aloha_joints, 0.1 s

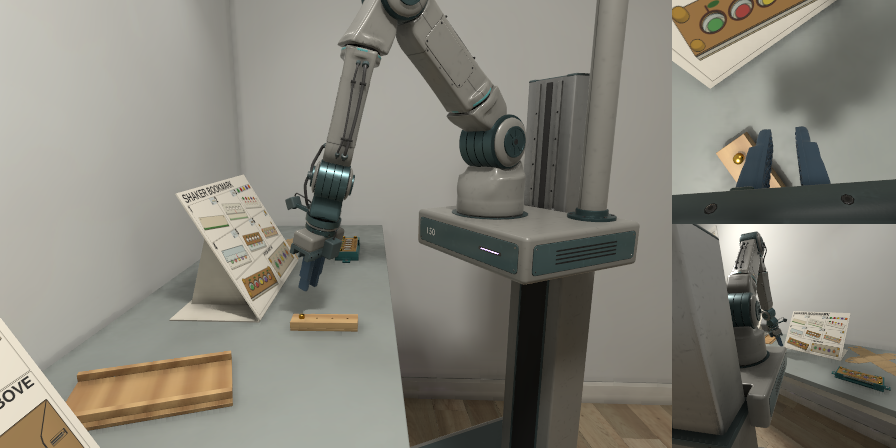R joints -8 40 -6 126 -64 12 -57, 489 -36 71, 16 -25 -95, -83 -55 0, 20. Torso joints 615. Base. Camera 736 759 362, -36 -91 -20, -93 37 -3
[-0.148, 0.692, -0.111, 2.206, -1.122, 0.217, -0.990, 0.18, 0.615, 0.000, 0.000, 0.000]

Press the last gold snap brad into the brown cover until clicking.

[-0.172, 0.714, -0.040, 2.157, -1.109, 0.255, -1.032, 0.18, 0.615, 0.000, 0.000, 0.000]
